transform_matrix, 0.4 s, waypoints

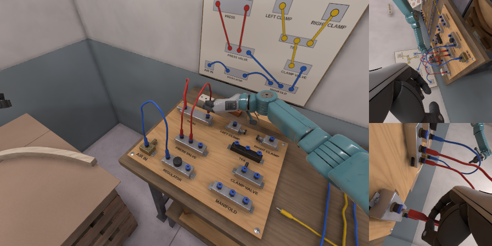R 665 -237 117, 85 29 -43, -25 96 16, 0, tips 17 40 106, 19 56 106, 6 45 63. L 519 322 334, 75 -15 -64, 20 98 0, 10, tips 18 -29 107, 18 -65 108, 6 -44 74. Base. Head -13 46. Camera 134 -17 583, 68 -15 -72, -22 -98 0
right matrix: -0.460 -0.249 0.852 0.665 0.030 0.955 0.295 -0.237 -0.887 0.161 -0.432 0.117; gripper: 0.000; thumb: 0.017 0.040 0.106; index: 0.019 0.056 0.106; middle: 0.006 0.045 0.063
left matrix: -0.628 0.196 0.753 0.519 0.122 0.981 -0.154 0.322 -0.769 -0.005 -0.640 0.334; gripper: 0.010; thumb: 0.018 -0.029 0.107; index: 0.018 -0.065 0.108; middle: 0.006 -0.044 0.074
base: 0.000 0.000 0.000
head: -0.219 0.800

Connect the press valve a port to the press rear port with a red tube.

right matrix: -0.461 -0.248 0.852 0.665 0.030 0.955 0.295 -0.237 -0.887 0.162 -0.433 0.112; thumb: 0.022 0.063 0.089; index: 0.023 0.037 0.093
left thumb: 0.018 -0.029 0.106; index: 0.018 -0.064 0.108
